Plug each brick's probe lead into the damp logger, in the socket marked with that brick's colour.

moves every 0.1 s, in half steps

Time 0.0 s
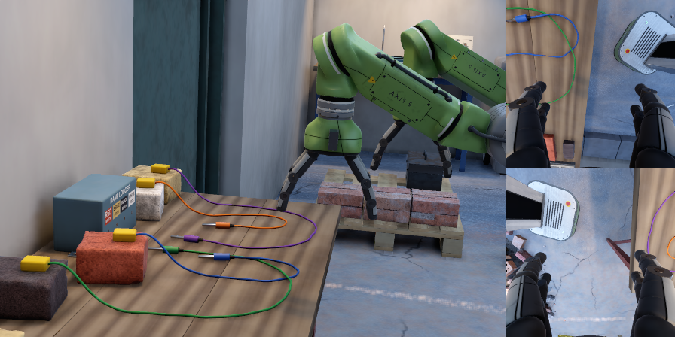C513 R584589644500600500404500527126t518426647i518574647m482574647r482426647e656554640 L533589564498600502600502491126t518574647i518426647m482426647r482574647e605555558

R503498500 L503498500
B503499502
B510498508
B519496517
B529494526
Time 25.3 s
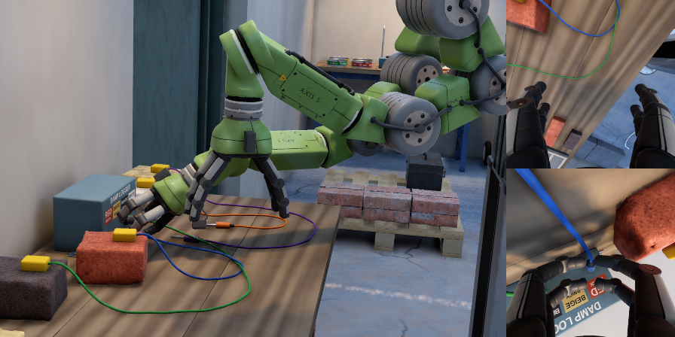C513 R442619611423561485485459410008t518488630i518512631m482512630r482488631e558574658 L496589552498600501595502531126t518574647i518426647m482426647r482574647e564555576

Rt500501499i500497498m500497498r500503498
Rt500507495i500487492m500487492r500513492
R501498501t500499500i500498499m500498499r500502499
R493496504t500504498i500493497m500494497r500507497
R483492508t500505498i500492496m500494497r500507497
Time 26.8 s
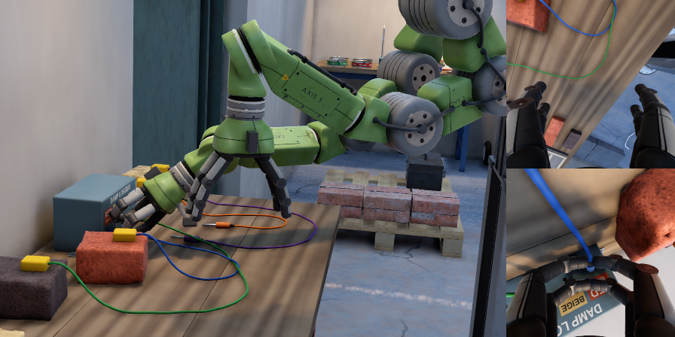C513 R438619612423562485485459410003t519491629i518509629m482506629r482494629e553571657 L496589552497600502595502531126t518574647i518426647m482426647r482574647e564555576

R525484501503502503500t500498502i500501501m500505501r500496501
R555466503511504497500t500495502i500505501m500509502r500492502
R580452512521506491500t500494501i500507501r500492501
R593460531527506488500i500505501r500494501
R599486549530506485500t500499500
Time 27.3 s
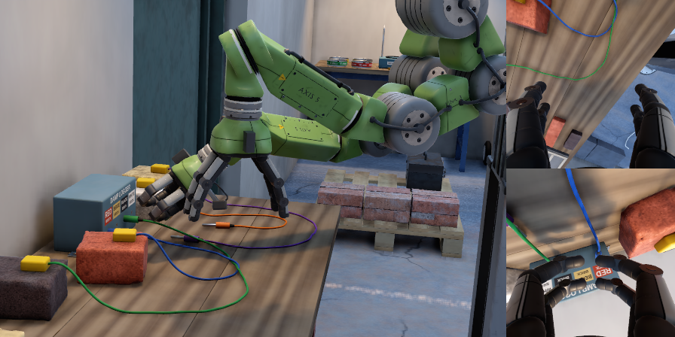C513 R452611615426567496480472406013t519485630i518514630m482514631r482486630e564574659 L495589552498600501595502531126t518574647i518426647m482426647r482574647e564555576

R599502558532508484500
R593506558530508482500
R577506549526506487500
R559504535519506491500
R535500522511504495500
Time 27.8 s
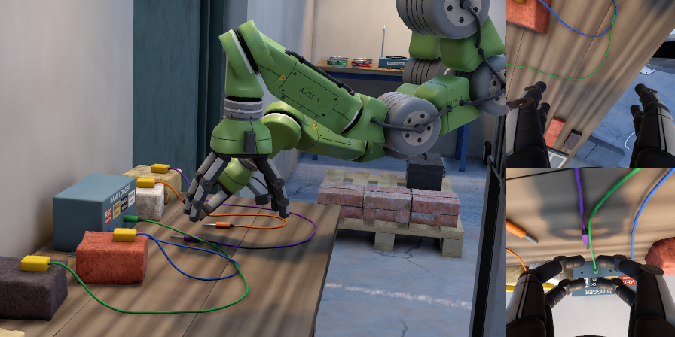C513 R475612629435574517473498404014t519485631i518515630m482515631r482485631e576576664 L495589552498600501595502531126t518574647i518426647m482426647r482574647e564555576

hold
hold
hold
hold
hold
R486516511500498500500t500495500i500505500m500505500r500495500
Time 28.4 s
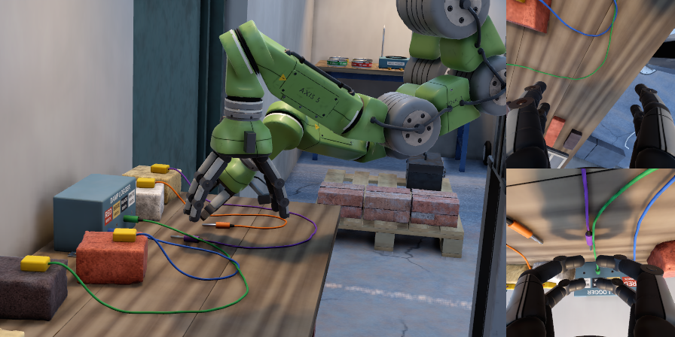C513 R475612630436574518473500404014t519485631i518515630m482515631r482485631e577576664 L495589552498600501595502531126t518574647i518426647m482426647r482574647e564555576

R471532519500496500500
R477544516500496500500
R491546508i500502500m500502500
R500542503499498501500
R501530501499498501500
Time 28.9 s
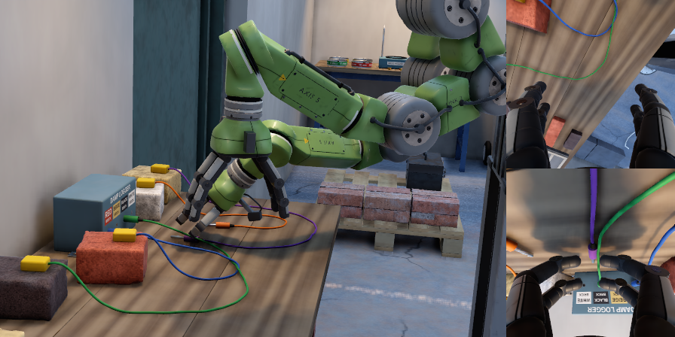C513 R470623632435574517475500403024t519480631i518520631m482520631r482480631e575578665 L495589552498600501595502531126t518574647i518426647m482426647r482574647e564555576

R504516504
R505504509
R505500511
R503498511
R504500510
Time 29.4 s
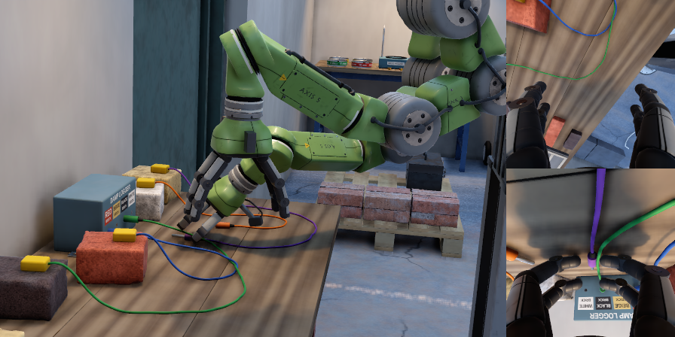C513 R471626634435574516476500403024t519480631i518520631m482520631r482480631e576579666 L496589552498600501595502531126t518574647i518426647m482426647r482574647e564555576

R505502511
R505506511
R504506510
R504504507
hold
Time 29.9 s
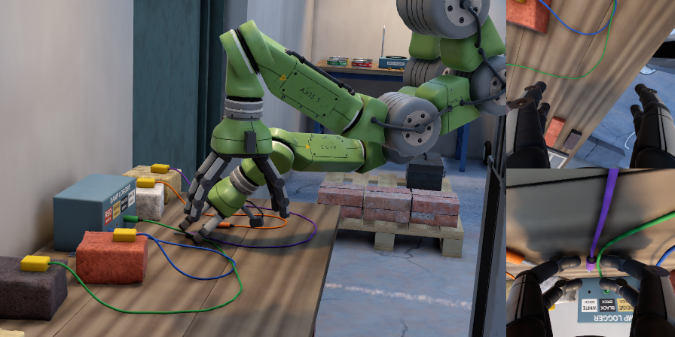C513 R472627636435574516476500403024t519480631i518520631m482520631r482480631e578580667 L496589552498600501595502531126t518574647i518426647m482426647r482574647e564555576

hold
Rt500499500
Rt500503500i500497500m500497500r500503500
R501500499t500505500i500495500m500495500r500505500
R500498497m500495500r500505500
Rt500503500i500495500m500495500r500505500
